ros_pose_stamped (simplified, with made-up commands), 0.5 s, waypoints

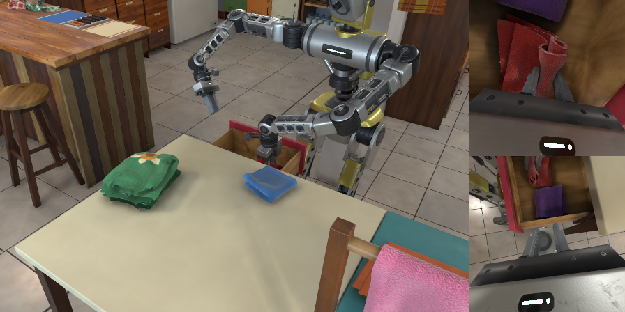R 340 -394 885, 15 58 -80, 96 12 26, 26. L 320 -111 722, -17 -1 -99, -98 -7 17, 31. Base. Camera 1413 631 1659, -63 -54 -56, -65 76 1
right_pose: {position: {x: 0.3403, y: -0.3942, z: 0.8845}, orientation: {x: -0.600, y: -0.735, z: -0.285, w: 0.134}}
right_gripper: {position: 0.0258}
left_pose: {position: {x: 0.3199, y: -0.1107, z: 0.7222}, orientation: {x: 0.728, y: -0.680, z: -0.058, w: 0.064}}
left_gripper: {position: 0.0310}
base: {forward: 0.0000, left: 0.0000, turn_left: 0.000}

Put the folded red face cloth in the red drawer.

right_pose: {position: {x: 0.3406, y: -0.3943, z: 0.8847}, orientation: {x: -0.600, y: -0.735, z: -0.285, w: 0.134}}
left_pose: {position: {x: 0.3073, y: -0.1116, z: 0.7237}, orientation: {x: 0.729, y: -0.679, z: -0.060, w: 0.063}}
left_gripper: {position: 0.0599}
base: {forward: 0.0001, left: 0.0000, turn_left: 0.000}
